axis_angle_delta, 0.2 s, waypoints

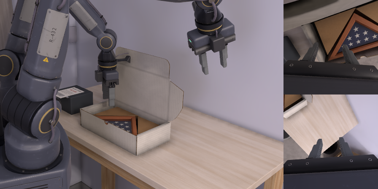R 538 -262 331, 36 24 -90, 93 -17 33, 44. L 376 151 105, 2 2 -100, -3 -100 -2, 63. Base. Camera -34 -1064 598, 38 86 -35, 92 -40 2

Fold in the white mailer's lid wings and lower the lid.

right position: 0.0 0.0 0.0; rotation: -0.81 -0.58 -0.07 0.1; gripper: 3.0
left position: 0.3 -0.6 0.6; rotation: 0.30 -0.25 -0.92 8.8; gripper: 5.8
base: 0.0 0.0 0.0
